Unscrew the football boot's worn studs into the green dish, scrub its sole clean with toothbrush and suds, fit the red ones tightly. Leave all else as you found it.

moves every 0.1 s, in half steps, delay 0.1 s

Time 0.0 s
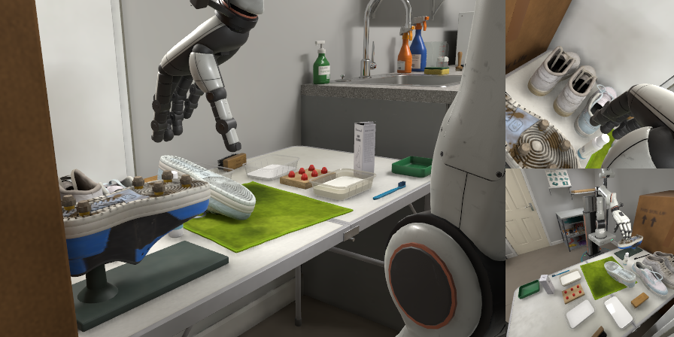C514 R477534449500600501422500563136t521485675i530648677m506649678r482650673l460647646e555461341

hold
B500497500
B502491499
B503481498
B505471497
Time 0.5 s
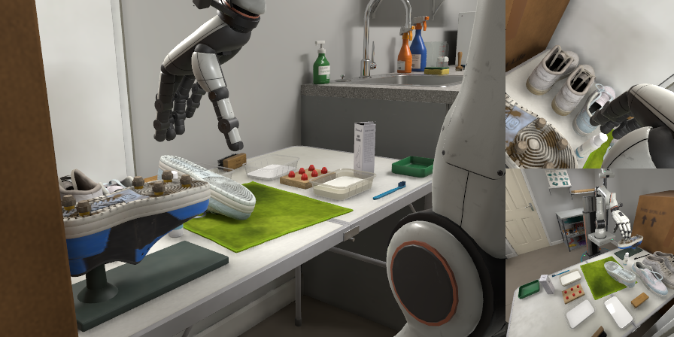C514 R478533451500600501422500563136t521485675i530648677m506649678r482650673l460647646e556461342

R503500502 B506462496
B508455496
B508448495
B509443494
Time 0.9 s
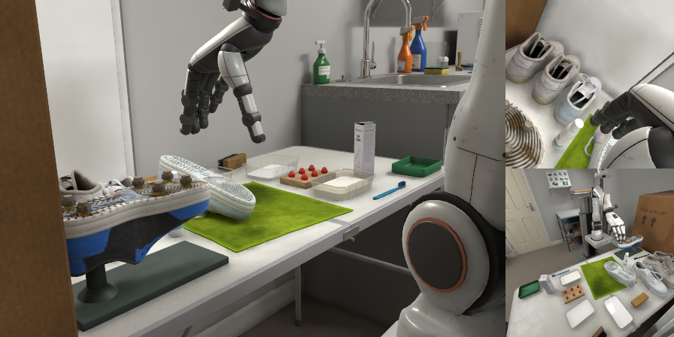C514 R490534470500600501423500564136t521485675i530648677m506649678r482650673l460647646e567461361

B510437494
B511434494
B511433494
B511433493
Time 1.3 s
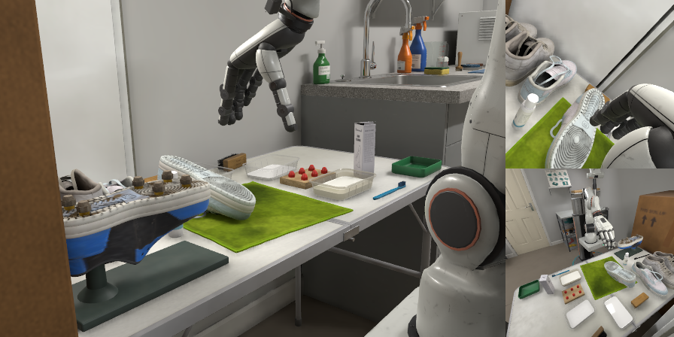C514 R507534496500600501424500566136t521485675i530648677m506649678r482650673l460647646e581461386

B510433493
B510437494
B510441495
B509444495
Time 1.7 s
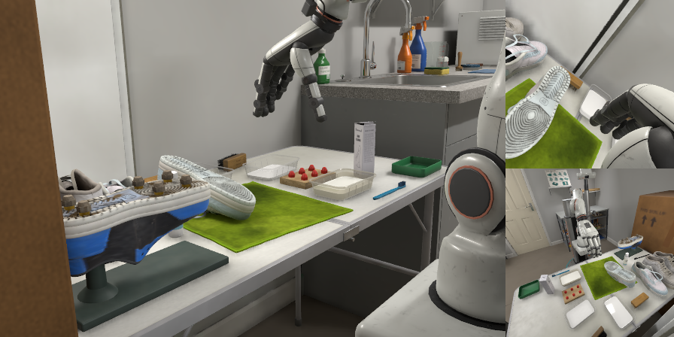C514 R524534522500600501426500567136t521484675i530648677m506649678r482650673l460647646e596461410

B508451495
B507458495
B506466496
B504475498
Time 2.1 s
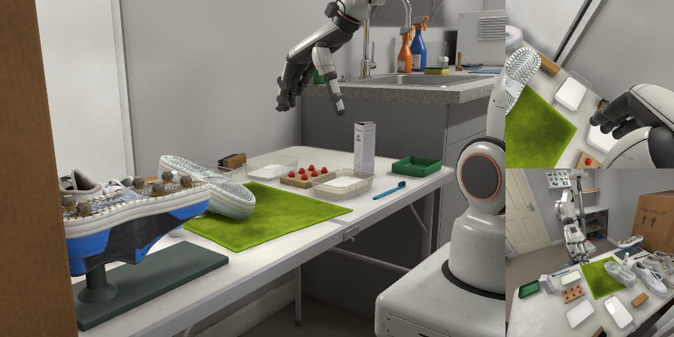C514 R535534538500600500427500568136t521484675i530648677m506649678r482650673l460647646e605461423

B502484499
hold
hold
hold
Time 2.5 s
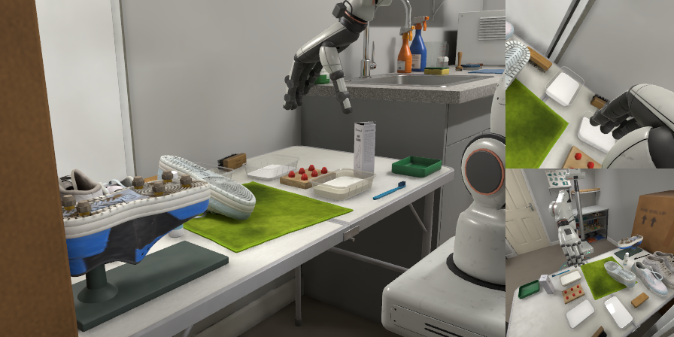C514 R539534542500600500427500568136t521484675i530648677m506649678r482650673l460647646e609461430

Rm500498500 B500499500
Ri497500500m500479499r500489502l500498501
Ri494500500m500443482r500447494l502472509
Ri493500499m502425449r502413457l508428497
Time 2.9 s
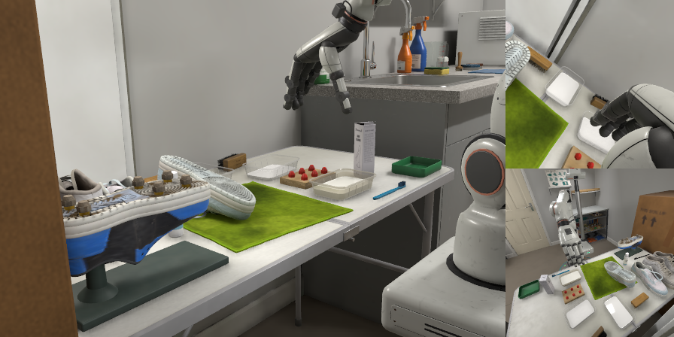C514 R539534543500600501427500568135t521485675i528648677m506633677r482640674l460644647e609461430

Rm503443434r504429429l510415458
Rm503476452r502470434l506447433
Ri499500500r501496467l502485452
Rm500499494l500501479
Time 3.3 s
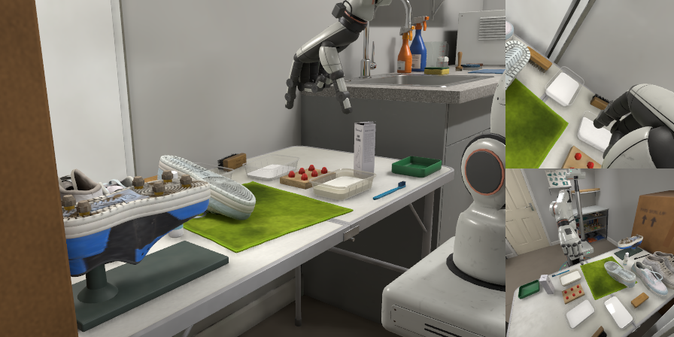C514 R539534543500600501427500568100t521484675i522648676m509563608r485557599l469553597e609461430

Rr500500497l501501494
Rl501501496
hold
R499498497t500502501i500492502
R479496478500486500500t500507502i500486502l500500499
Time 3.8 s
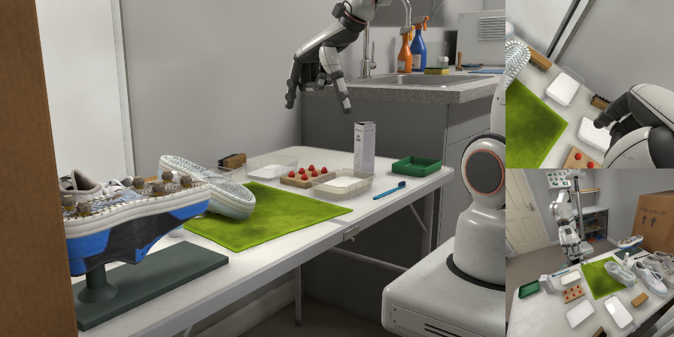C514 R539534543500600501427500568100t521484675i522648676m508562605r485557594l470555586e609461430

R453494450500470500500t500512501i500483501
R431492428500458500500t500513501i500488500
R423490415499452502500i499489500
R419488411499450502500i500488500
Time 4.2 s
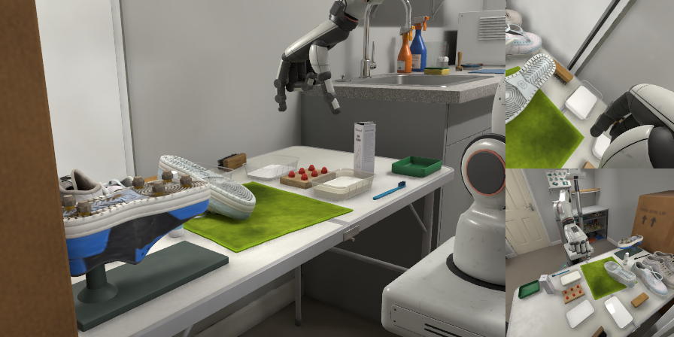C514 R530533533501600501415500553078t521496678i522629678m508562605r485557594l469555585e611461430

R417488410497450501500t500503498i500488500
R416490411497448501500t500508499i500488494
R418490412496448502500t500510499i500488486
R418490412496450502500t500512500i502488480
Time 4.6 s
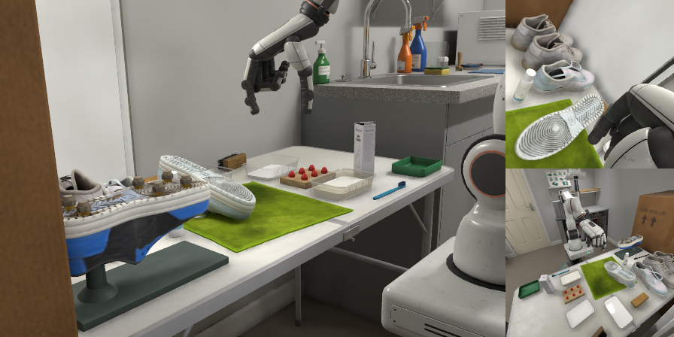C514 R512530514501600502402501518062t522504677i521613676m508562605r485557594l469555585e611461434

R416490411496450502500t500512500i502490486
R419490411496450502500t500511495i502490493
R419490411496450502500t500511488i501490499
R418488412496450502500t501512479i501495499
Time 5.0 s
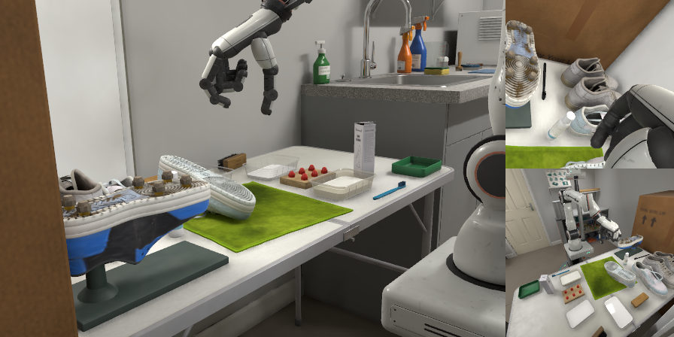C514 R493528495501600502402502479039t522520675i524597657m508562605r485557594l469555585e604460441

R416488411496448502500t502512484i501495500
R417490410496448502500t502510491i501496500m500500501
R417490410496448502500t501509498i500496500
R418490412496450502500
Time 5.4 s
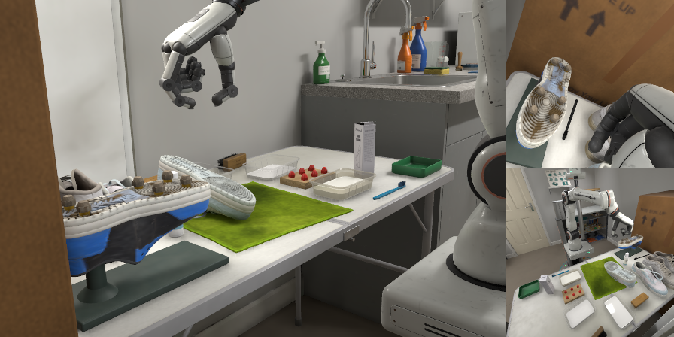C514 R473526474501600502420502440017t524537655i525590657m509561605r485557594l469555585e585463451

R418490412496450502500t500504500
R421490414497452501500
R424490417497452501500t500502500
R431492425496456502500t500499500
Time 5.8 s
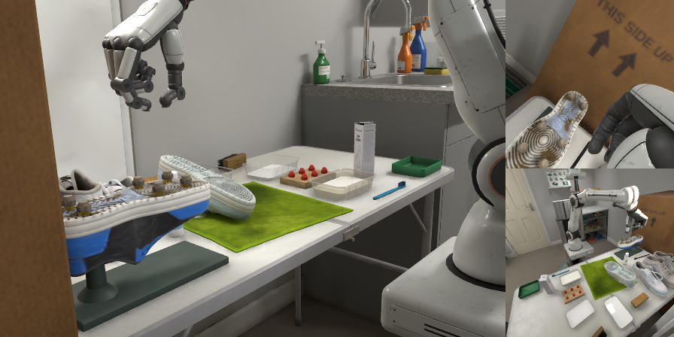C514 R457524457501600502444502417012t524542655i525589657m509561605r485557594l469555585e568469454

R440494438496464502500t501503498i501495498m500500498r500500499l501500498
R457494455497474501500t500500499i500499500m500501500r501500500l501500500
R481496477t501506498i501495498m500501498r500500498l501500499
Rt500501501i500502501m500500501r500500501l500500501
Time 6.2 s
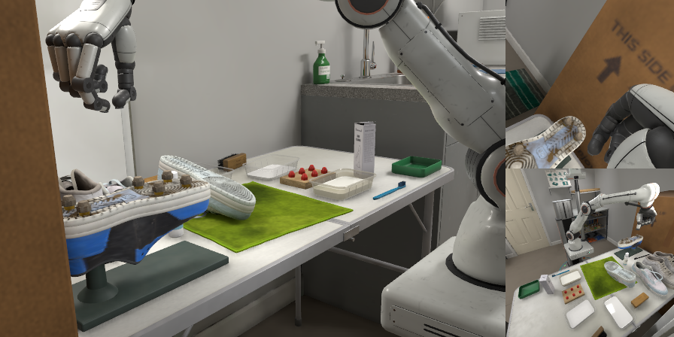C514 R443523444501600501469501405009t524544654i525586656m509561604r486557593l470555584e547482454

R504496500499500502500
Rm500500502
Ri499501500
R502498501
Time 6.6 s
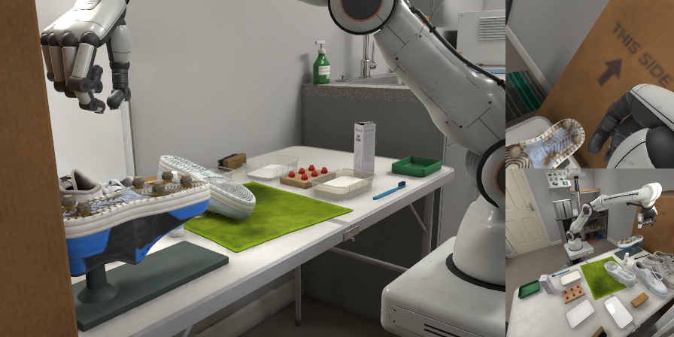C514 R443522443500600500470501405008t525545654i525588657m509562605r486557594l469555585e546483454

R503500499500502500500
R503508488500518500500
R502514473500538500500
R502520462499554502500
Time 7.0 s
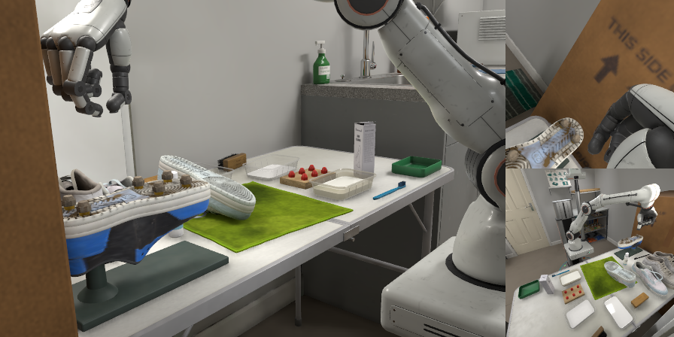C514 R443524441501600500461501408009t525545655i525588657m509562605r486557594l469555585e548481453

R501526456501562503500
R501530452501566503500
R502528454502564504500
R502526459502560504500
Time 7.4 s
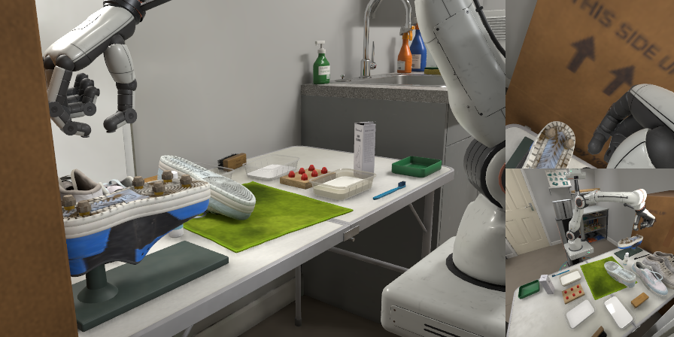C514 R442531432502600500424501435009t525545655i525589657m509562605r486557594l469555585e564470447

R502524459502558504500
R502522462502554504500
R503520464502550504500
R501520468501546503500
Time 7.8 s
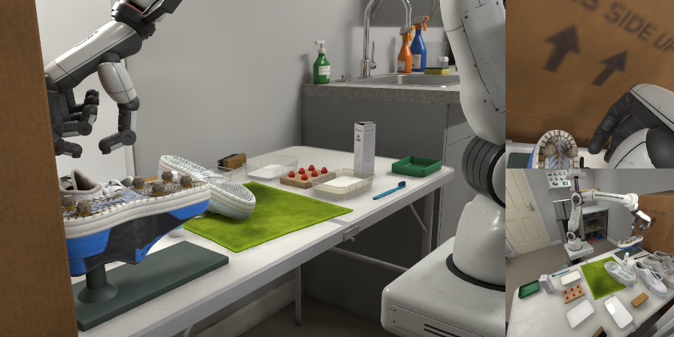C514 R442536423501600500404501472009t525545655i525589657m509562605r486557594l469555585e574465441

R501520468502544501500
R500518469502542501500
R499516471503540502500
R500510481503526502500
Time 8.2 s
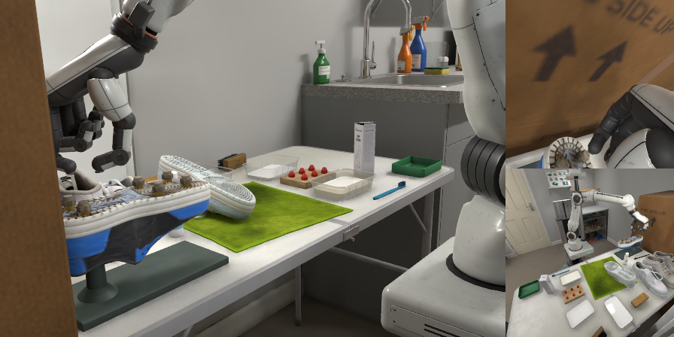C514 R441541416501600500400501509009t525545655i525589657m509562605r486557594l469555585e576465436

R502504492502510501500
hold
R502498501
hold
hold
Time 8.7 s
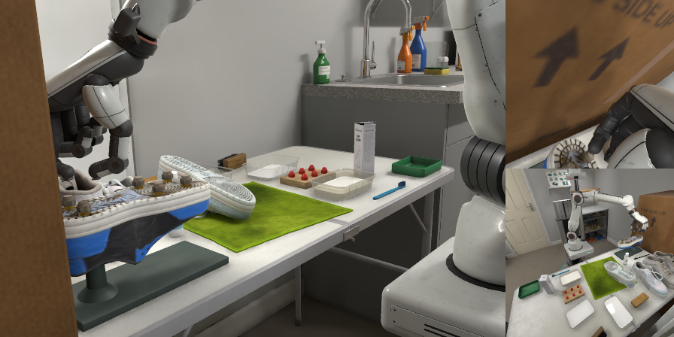C514 R441542414500600500401500513009t525545655i525589657m509562605r486557594l469555585e576465436

hold
R503498502
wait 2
R502514497500504500500
R500532493500508500500
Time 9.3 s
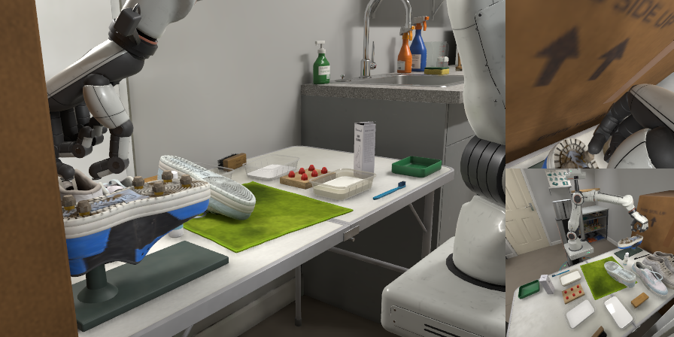C514 R442542415500600500401500513009t525545655i525589657m509562605r486557594l469555585e576465436

R501540491
R500534496500504500500
R501528498
R503526499
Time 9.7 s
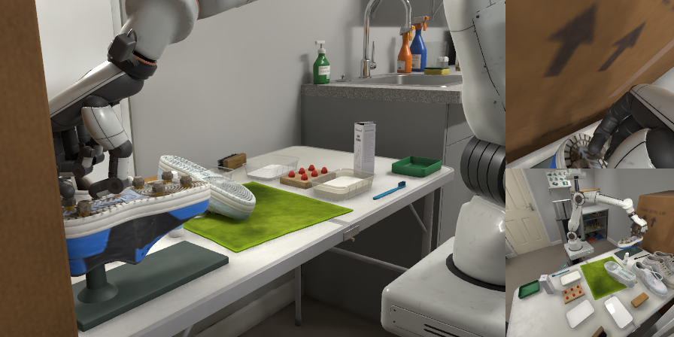C514 R441549413500600500401500517009t525545655i525589657m509562605r486557594l469555585e574466435

R502520501
R502518501
R502512501
R504508500
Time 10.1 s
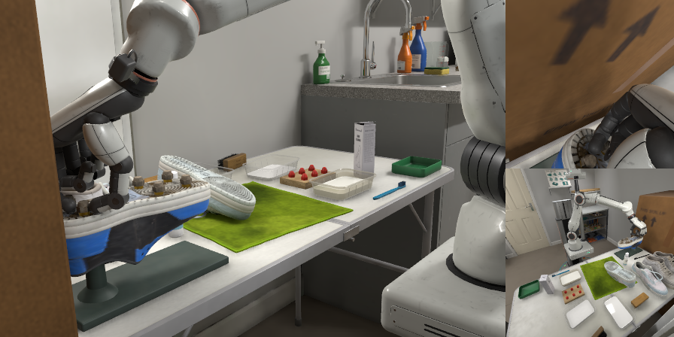C514 R441554413500600500402500517008t525545655i525588655m509562605r486557594l469555585e573466434

hold
Ri500500502
hold
R504502500500500500500
R505494499501500503500i499501503
R504488498502500504500t500501500
